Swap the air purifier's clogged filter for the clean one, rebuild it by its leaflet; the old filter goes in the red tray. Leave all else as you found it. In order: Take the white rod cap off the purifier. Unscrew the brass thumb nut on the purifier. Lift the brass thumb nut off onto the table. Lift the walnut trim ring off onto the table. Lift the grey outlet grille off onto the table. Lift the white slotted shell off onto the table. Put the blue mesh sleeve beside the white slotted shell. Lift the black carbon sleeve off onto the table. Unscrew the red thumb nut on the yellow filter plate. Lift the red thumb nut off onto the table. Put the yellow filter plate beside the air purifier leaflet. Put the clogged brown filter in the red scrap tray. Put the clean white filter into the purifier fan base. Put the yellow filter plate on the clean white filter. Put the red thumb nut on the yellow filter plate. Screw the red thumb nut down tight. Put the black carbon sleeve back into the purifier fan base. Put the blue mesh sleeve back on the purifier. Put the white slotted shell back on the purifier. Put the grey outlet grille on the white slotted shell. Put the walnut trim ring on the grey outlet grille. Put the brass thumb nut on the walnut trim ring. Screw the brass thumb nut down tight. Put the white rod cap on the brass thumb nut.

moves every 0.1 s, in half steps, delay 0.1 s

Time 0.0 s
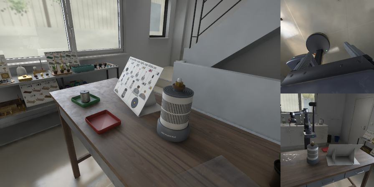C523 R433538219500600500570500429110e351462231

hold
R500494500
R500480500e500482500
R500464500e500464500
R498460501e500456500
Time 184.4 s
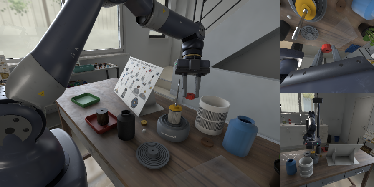C523 R541550364498588453600500496031e476473346

R492446560500440500500
R489450565500438500500
R487460566500444500500
R489476559500454500500
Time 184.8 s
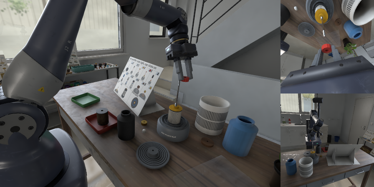C523 R539539378520588457591500541031e466468347

R493498541500472500500
R495514521
R498514507
hold
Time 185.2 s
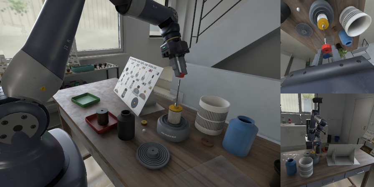C523 R537539386527588461583500556031e463467350

hold
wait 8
R499500496
hold
hold
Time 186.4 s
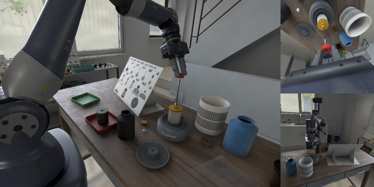C523 R537540386526588461583500556031e463467350

hold
R501510496
R501522496
R499538496
R499550498
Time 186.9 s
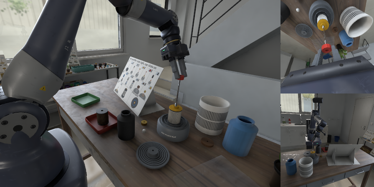C523 R537542385526588461583500556031e464468350

R499562498
R499568498
R499568498
R499564498
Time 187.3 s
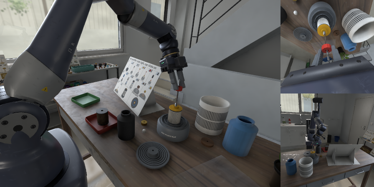C523 R537555385526588460583500556031e466470353

R499552498
R499538498
R497526499502498499500
R497520499
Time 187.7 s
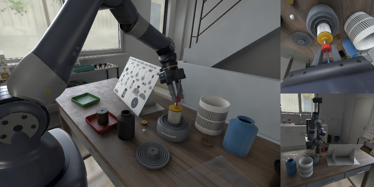C523 R538567385526588460583500556031e469474356

R499518498
R499518498
hold
R499502498
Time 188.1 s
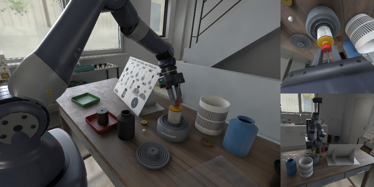C523 R537571385527588461583500556031e470475357

hold
hold
R499502496500520500500
R497502497500542500500
R496502495500564500500
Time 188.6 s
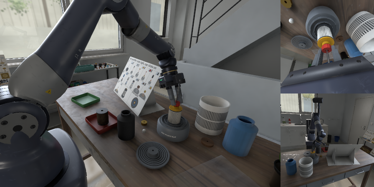C523 R537571385523588459588500548031e471476357

R494502496500582500500
R494502496500590500500
R493502498500590500500
R494502500500592500500
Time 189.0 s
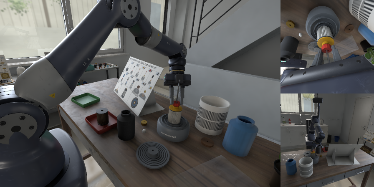C523 R536572385495588453599500489031e479485361

R494500500502590499500
R494500502501592497500
R494502502499594498500
R496502501499592498500
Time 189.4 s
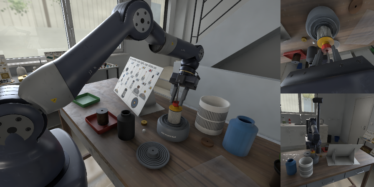C523 R535572385466588467570500429031e488492359

R497502503499590498500
R497502503499592498500
R497502503499592498500
R499502504499592498500
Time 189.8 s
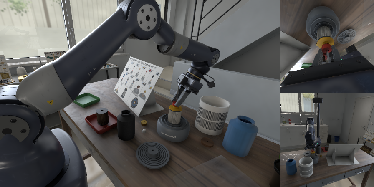C523 R535571387453588496510500401031e492492351

R499502504500594500500
R501502504500592500500
R501502502498590501500
R501502502498592501500
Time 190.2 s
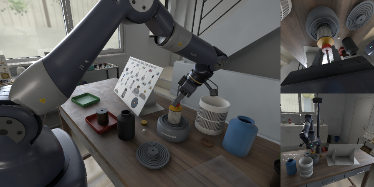C523 R535571388461588527445500417031e489483342

R503502501498592501500
R503502501498592501500
R503502501498592501500
R502502499498590501500
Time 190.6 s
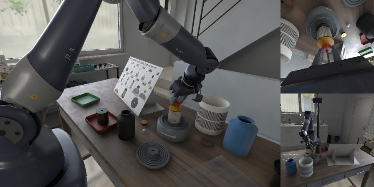C523 R536571388487588545404500471031e481472336

R502502499498590501500
R501502497498592501500
R501502497498590501500
R501502496500572500500
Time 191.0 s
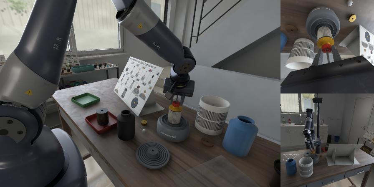C523 R537571388518588544408500538031e470465334

R499502496500552500500
R497502499500528500500
R497502499
hold
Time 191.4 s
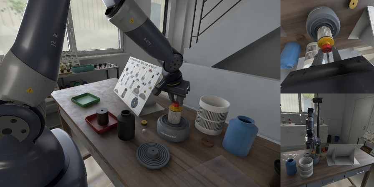C523 R538571388531588536425500566031e465463335

hold
R497502499501500502513
hold
hold
hold
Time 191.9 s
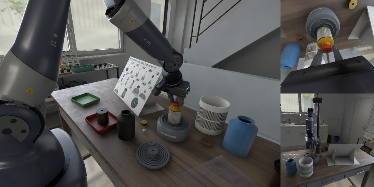C523 R538572388531588536425500566041e465463335

R497498499500486500500
R496498499500464500500
R496500499500438500500
R496500501500416500500
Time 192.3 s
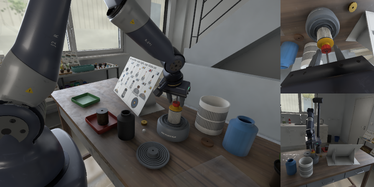C523 R537572388526588539417500556044e466463335

R494498502500404500500
R494498500500392500500
R492498496500384500500
R492500494501384502500
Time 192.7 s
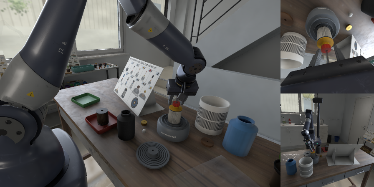C523 R536572389495589546401500489044e476469335

R494500494501382502500
R494500494501382502500
R493498492501382502500
R495498491500384500500
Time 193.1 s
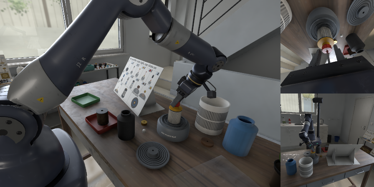C523 R535572388461588525446500416044e489482342

R497498491500384500500
R499498492500384500500
R501498491501384502500
R502498493498384501500
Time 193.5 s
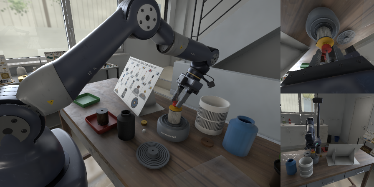C523 R535572386456589486531500405044e492492353

R502500495500382500500
R504500494500382500500
R507498495500384500500
R508498497500382500500
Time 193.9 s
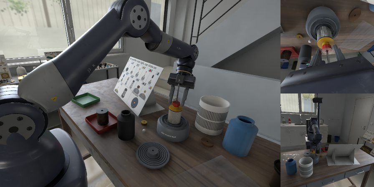C523 R536572385483588456593500463044e484489360

R506498498500380500500
R506498500500384500500
R505498502500384500500
R503498503500384500500
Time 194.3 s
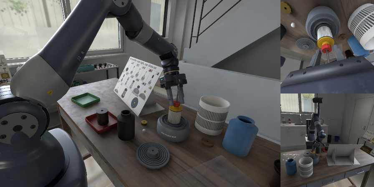C523 R537572385523588459587500549044e472477358

R501498504501384502500
R501500504501392502500
R499500504502398499500
R499498504502412499500
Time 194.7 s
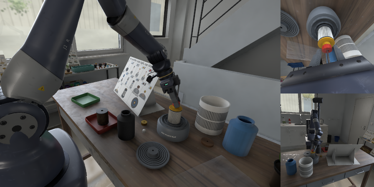C523 R538572386546588490520501598044e463466347

R499498504500430500500
R501498502500456500500
R500498500500484500460
R499498498500496500460
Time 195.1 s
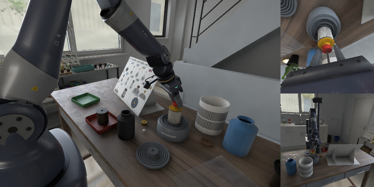C523 R538572387545588514469500595044e462463340

R500500500500500500460
R499500498500500500465
R499500498
hold
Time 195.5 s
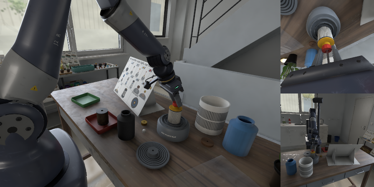C523 R538572387545588515467500594030e462463340

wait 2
R501500496500520500500
R501500496500542500500
R500500494500564500500
R499500492502580499500
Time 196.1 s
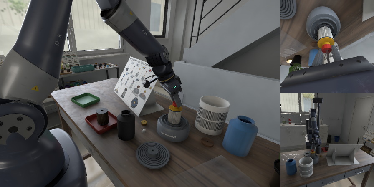C523 R538572387546588509481500598030e462463342

R499500492502588499500
R499498492500592500500
R497498492502590499500
R497498492501590497500
